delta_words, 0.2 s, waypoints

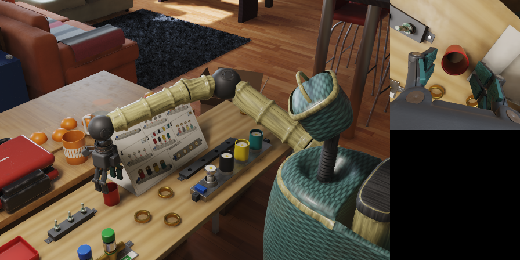R -319 1027 1267, 0 100 0, 46 0 89, 76. Base. Camera 1120, 0 54 84, 100 1 0

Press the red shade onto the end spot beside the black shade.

R down 20 tipaway 0 B500500501
